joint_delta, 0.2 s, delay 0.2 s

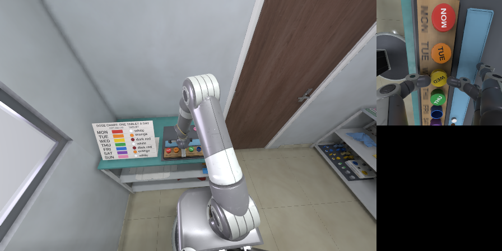R joints -14 45 3 116 -15 19 23, 521 137 52, 6 0 -100, 100 -3 6, 33, tips 0 -30 157, 30 95 177, 0 26 159, -30 95 176. Torso joints 875. Base. Camera 17 149 921, 65 -6 -76, -10 -100 0

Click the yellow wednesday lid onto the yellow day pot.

R497505497499500496502514t500493501i500513494m500508501r500514493 B500500500
